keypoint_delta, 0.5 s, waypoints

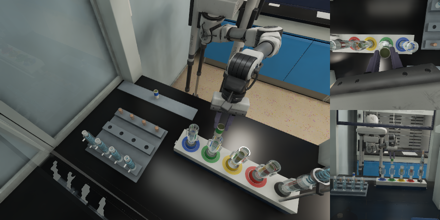R 181 532 296, -10 94 -32, -96 0 30, 27. Base. Camera 862, -4 82 57, 100 4 0

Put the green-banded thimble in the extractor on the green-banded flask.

R506504489496500499504500497 B499500500
